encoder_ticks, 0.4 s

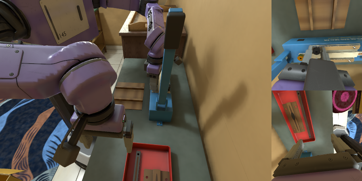R joints 126 64 47 107 -51 -92 -43, 482 -328 196, 0 0 -100, -96 -29 0, 94. L joints 80 23 87 92 -69 -100 -76, 486 34 102, 0 0 -100, -6 100 0, 32. Torso joints 771. Base. Camera 624 -451 524, -32 67 -67, 91 40 -4
3478,2776,2588,3268,1466,1006,1553,94,2956,2315,3035,3096,1265,910,1179,32,771,0,0,2048

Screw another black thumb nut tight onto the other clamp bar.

3480,2776,2588,3267,1468,1005,1554,94,3021,2308,2960,3096,1292,979,1793,32,770,0,0,2048
